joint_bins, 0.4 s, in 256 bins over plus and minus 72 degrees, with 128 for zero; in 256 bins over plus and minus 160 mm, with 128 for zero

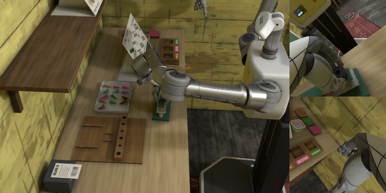R joints 72 134 -57 111 -93 86 -115, 347 -610 331, 0 0 -100, 42 -91 0, 104, tips 9 -10 133, 25 112 135, 7 113 135, -11 113 131. L joints 99 36 -86 91 139 -90 -109, 530 33 123, 0 -1 -100, 100 4 0, 25, tips 15 -29 134, 26 -71 136, 6 -71 135, -11 -44 66. Torso joints 639. Base. Camera 447 1370 1189, 10 -78 -61, -99 -12 0

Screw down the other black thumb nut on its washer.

128 128 128 128 128 128 128 255 128 128 128 128 128 128 128 128 128 128 128 128 134 116 124 139 103 105 68 25 128 128 128 128 128 128 128 127 128 128 127 125 128 128 128 128
